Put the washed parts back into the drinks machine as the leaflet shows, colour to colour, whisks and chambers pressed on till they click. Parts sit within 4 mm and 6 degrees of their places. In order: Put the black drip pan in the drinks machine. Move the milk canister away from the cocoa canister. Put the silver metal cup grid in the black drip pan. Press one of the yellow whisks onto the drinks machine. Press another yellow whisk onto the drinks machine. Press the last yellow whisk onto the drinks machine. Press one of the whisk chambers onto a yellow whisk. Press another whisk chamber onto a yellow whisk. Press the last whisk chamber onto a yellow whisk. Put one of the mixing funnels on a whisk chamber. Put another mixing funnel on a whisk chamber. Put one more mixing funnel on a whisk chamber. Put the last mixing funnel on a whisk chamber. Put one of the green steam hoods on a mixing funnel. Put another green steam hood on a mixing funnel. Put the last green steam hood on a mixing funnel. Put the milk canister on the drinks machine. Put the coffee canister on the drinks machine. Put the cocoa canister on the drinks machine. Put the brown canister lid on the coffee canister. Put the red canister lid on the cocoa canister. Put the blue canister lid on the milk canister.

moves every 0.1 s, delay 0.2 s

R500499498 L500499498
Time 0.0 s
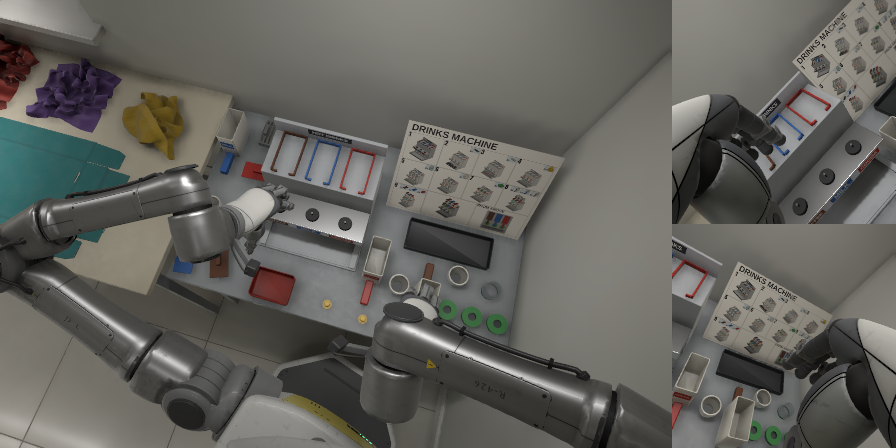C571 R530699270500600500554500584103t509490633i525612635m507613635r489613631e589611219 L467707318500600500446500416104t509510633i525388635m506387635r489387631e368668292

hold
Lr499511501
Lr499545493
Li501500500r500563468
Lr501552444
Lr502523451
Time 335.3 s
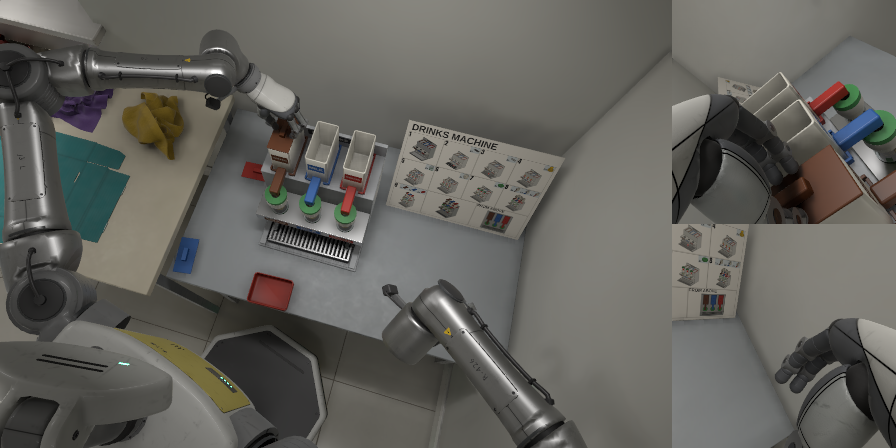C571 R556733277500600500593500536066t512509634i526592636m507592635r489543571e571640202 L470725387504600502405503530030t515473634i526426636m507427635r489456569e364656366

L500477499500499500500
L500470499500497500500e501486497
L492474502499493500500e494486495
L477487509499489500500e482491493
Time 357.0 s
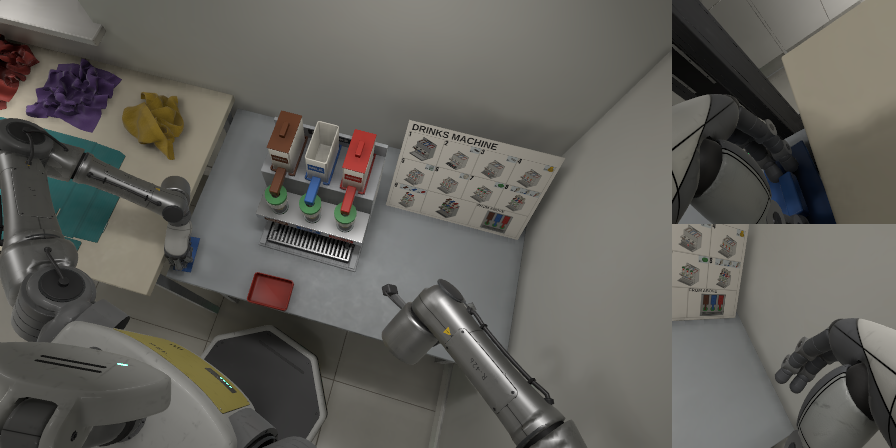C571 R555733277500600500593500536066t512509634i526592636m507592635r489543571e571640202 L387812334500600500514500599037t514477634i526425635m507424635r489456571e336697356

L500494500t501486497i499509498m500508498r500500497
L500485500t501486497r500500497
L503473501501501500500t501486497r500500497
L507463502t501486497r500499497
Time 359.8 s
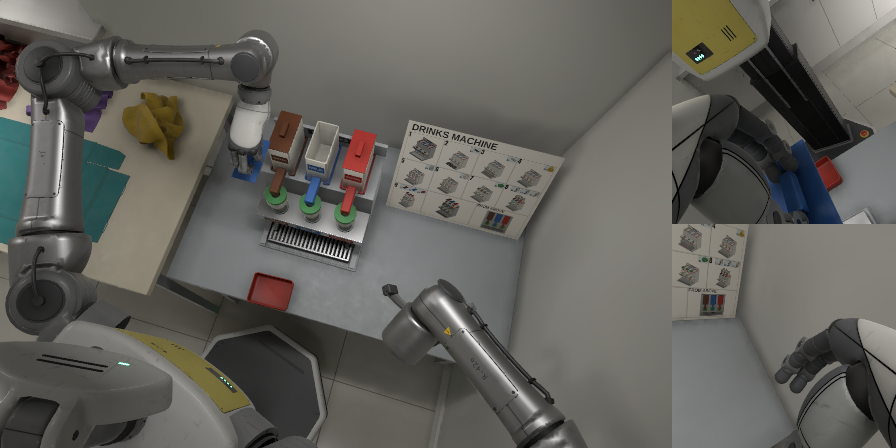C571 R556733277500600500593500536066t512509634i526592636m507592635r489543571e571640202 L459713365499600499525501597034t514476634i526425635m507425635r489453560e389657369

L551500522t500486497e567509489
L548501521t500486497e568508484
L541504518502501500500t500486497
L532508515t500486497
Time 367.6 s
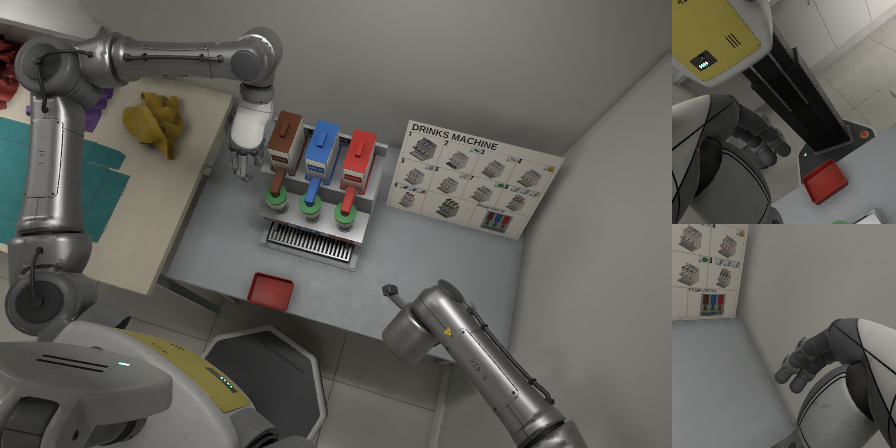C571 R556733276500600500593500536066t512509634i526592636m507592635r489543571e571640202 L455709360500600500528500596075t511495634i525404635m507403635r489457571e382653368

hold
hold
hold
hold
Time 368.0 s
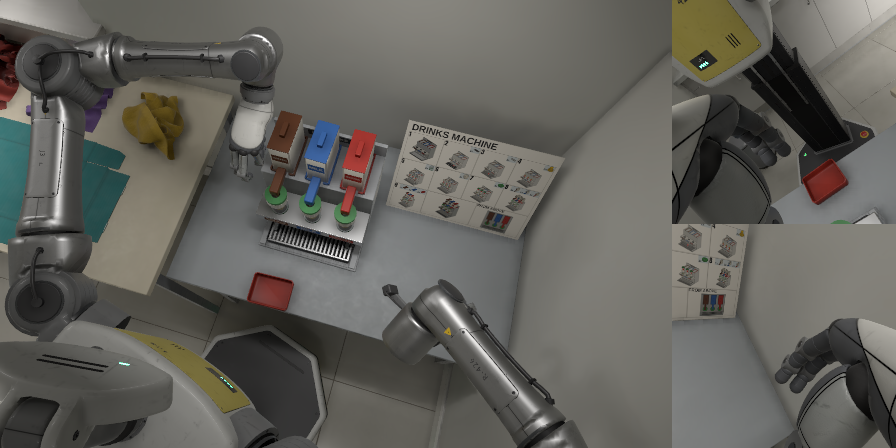C571 R556733276500600500593500536066t512509634i526592636m507592635r489543571e571640202 L455709360500600500528500596075t511495634i525404635m507403635r489457571e382653368

hold
hold
hold
hold
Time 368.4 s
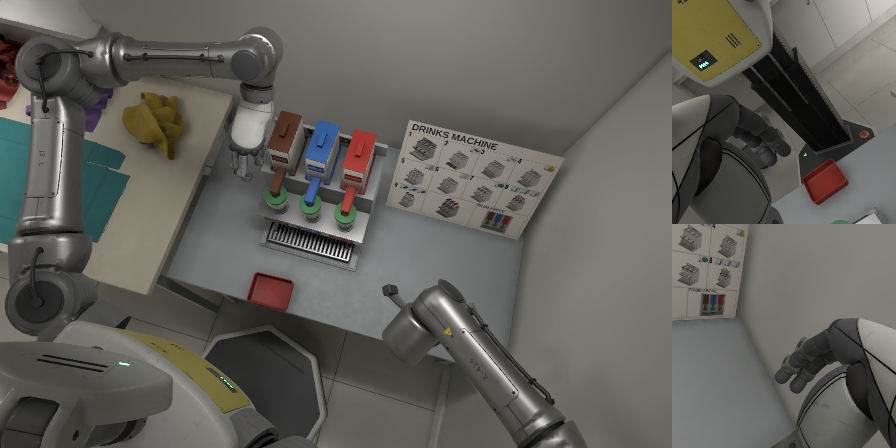C571 R556733276500600500593500536066t512509634i526592636m507592635r489543571e571640202 L455709360500600500528500596075t511495634i525404635m507403635r489457571e382653368

done
